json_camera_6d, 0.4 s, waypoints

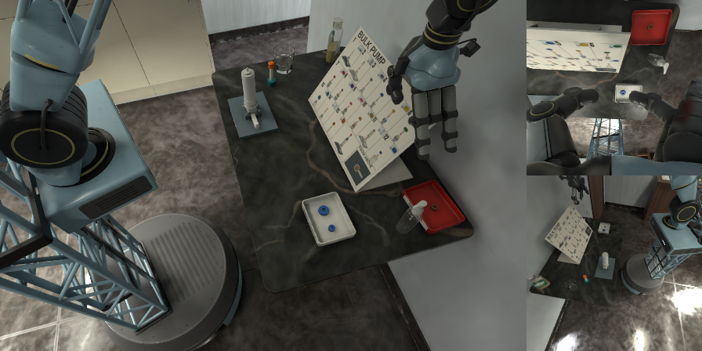R 319 -144 684, 5 54 84, 25 81 -53, 47, tips 0 -37 158, 30 124 158, 0 34 160, -30 124 157. Camera 1551, -4 -55 -83
{"arm": {"position": [0.319, -0.144, 0.684], "rotation": [0.966, -0.237, 0.100, 0.253, 0.807, -0.534], "gripper": 0.047, "thumb": [0.000, -0.037, 0.158], "index": [0.030, 0.124, 0.158], "middle": [0.000, 0.034, 0.160], "ring": [-0.030, 0.124, 0.157]}}

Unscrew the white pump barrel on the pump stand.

{"arm": {"position": [0.208, -0.206, 0.751], "rotation": [0.999, -0.028, -0.035, 0.005, 0.841, -0.541], "gripper": 0.048, "thumb": [0.000, -0.037, 0.157], "index": [0.030, 0.125, 0.157], "middle": [0.000, 0.035, 0.160], "ring": [-0.030, 0.124, 0.158]}}
